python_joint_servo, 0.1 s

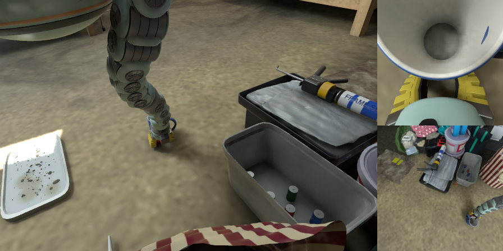R joints -51 -6 -17 12 -24 -10 112, 102 203 18, -21 28 -94, 79 61 1, 47. Torso joints 60. Camera 445 -448 658, -25 74 -62, 96 26 -8
arm.servo_j([-0.886, -0.106, -0.293, 0.217, -0.419, -0.170, 1.957])
arm.gripper.move(0.047)
torso.move(0.060)

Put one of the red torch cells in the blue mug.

arm.servo_j([-1.000, -0.091, -0.282, 0.219, -0.395, -0.173, 2.066])
arm.gripper.move(0.037)
